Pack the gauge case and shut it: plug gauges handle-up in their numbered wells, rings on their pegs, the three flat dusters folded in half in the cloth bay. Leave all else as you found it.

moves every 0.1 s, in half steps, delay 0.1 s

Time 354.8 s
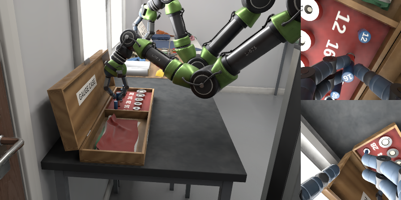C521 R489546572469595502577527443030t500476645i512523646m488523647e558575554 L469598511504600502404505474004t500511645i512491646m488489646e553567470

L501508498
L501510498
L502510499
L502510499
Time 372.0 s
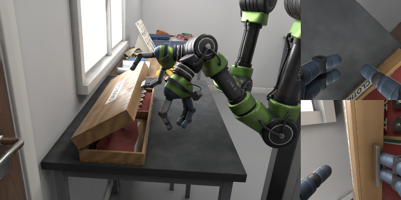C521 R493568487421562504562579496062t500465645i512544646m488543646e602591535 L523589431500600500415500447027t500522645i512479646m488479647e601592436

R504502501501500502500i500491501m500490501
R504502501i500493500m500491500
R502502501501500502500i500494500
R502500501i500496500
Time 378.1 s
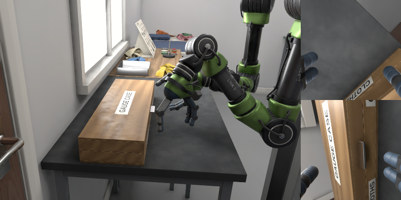C521 R519585488415553504553585497090t500446645i512553647m488553647e619592556 L523589431500600500415500447090t500554645i512447647m488447647e601592436

R506466507
hold
hold
R502496501
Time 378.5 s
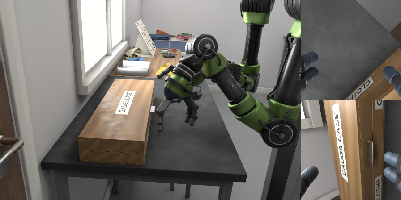C521 R519580489415553504553585497090t500446645i512553647m488553647e619592556 L523589431500600500415500447090t500554645i512447647m488447647e601592436

hold
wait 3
L502498499
R502490499e500492500 L502490499e500492500
R502476499e500476500 L502476499e500476500
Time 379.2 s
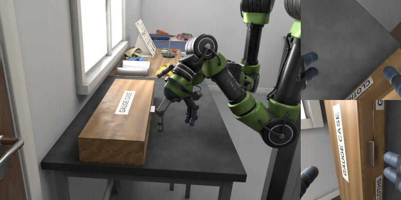C521 R519579489415553504553585497090t500446645i512553647m488553647e619592556 L523589431500600500415500447090t500554645i512447647m488447647e601592436

R502456499e500460500 L502456501e498460501
R502440501e499450498 L502440501e492448500
R502432501e499446496 L502434501e490444501
R502434501e499444498 L502434499e490444501
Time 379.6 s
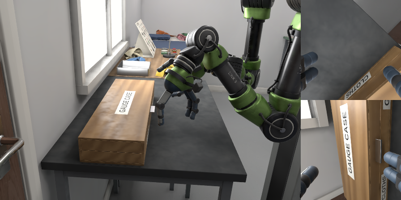C521 R519572489415553504553585497090t500446645i512553647m488553647e619587556 L523582431500600500415500447090t500554645i512447647m488447647e600587436

R502440499e500444500 L502440499e496444501
R502444499e500444500 L502442499e498444501
R502444499e500444500 L502444501e500444500
R502444501e501444502 L502444501e500444500
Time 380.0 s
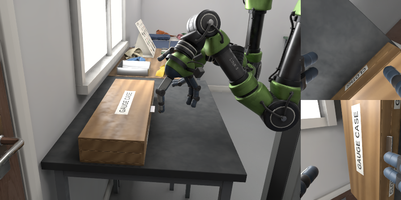C521 R519563489415553504553585497090t500446645i512553647m488553647e619578555 L523572431500600500415500447090t500554645i512447647m488447647e599578436

R502450501e503444503 L502450501e504444499
R502462501e503448505 L502462501e512450499
L502478499e510466499
hold
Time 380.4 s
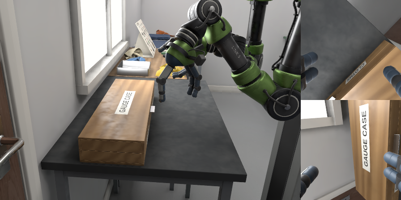C521 R519555489415553504553585497090t500446645i512553647m488553647e619569556 L523565431500600500415500447090t500554645i512447647m488447647e600569436

L502496499
hold
hold
hold
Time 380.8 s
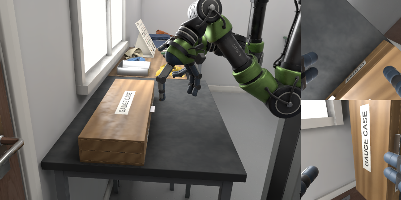C521 R519555489415553504553585497090t500446645i512553647m488553647e619567556 L523564431500600500415500447090t500554645i512447647m488447647e601567436

hold
hold
hold
hold
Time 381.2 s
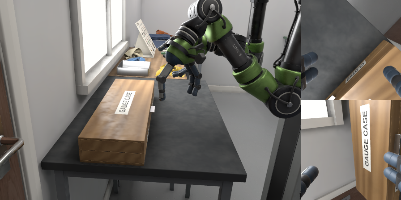C521 R519555489415553504553585497090t500446645i512553647m488553647e619567556 L523564431500600500415500447090t500554645i512447647m488447647e601567436

done
